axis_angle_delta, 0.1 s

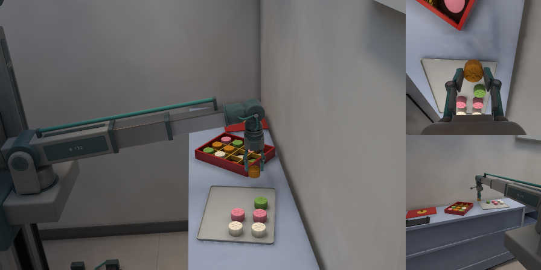R 853 35 95, 0 0 -100, 99 -10 0, 42. Base. Camera 670 -1399 938, 0 90 -44, 100 -3 -6

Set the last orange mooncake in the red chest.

position: -2.5 6.7 1.2; rotation: 0.89 0.43 -0.12 0.1; gripper: 4.1
base: 0.0 0.0 0.0
